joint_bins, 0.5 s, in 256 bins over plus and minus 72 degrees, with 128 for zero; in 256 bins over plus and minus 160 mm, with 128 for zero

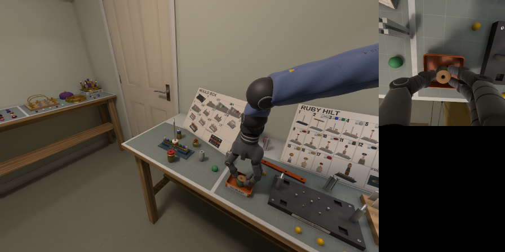R joints 132 39 -126 130 -65 20 -62, 588 -198 896, -1 0 -100, -54 -84 1, 25, tips 0 -23 177, 15 22 178, -15 26 178. Torso joints 521. Base. Head 2 28. Camera 147 -2 1365, 88 3 -47, 3 -100 0

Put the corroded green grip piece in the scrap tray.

128 128 128 128 128 128 128 56 128 114 131 128 138 129 128 141 131 128 128 128 128 128 128
